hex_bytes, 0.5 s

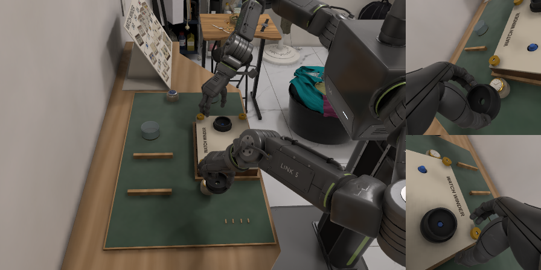R 56 620 823, 0 100 0, -77 0 -64, 59, tips 12 3 105, 20 75 106, 5 75 105, -9 34 52, -18 34 46. L 54 614 521, 1 100 -1, 85 -1 -53, 48, tips 13 -7 105, 20 -68 105, 5 -67 105, -8 -35 48, -18 -35 43. Base. Camera 1539, 2 67 75, 100 -3 0

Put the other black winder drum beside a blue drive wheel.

2268278077ED8149CC4378008008008008008008008008008027F98207F7802810CDD67084680B801747972800800800800800800800800800800800800800800800800800800
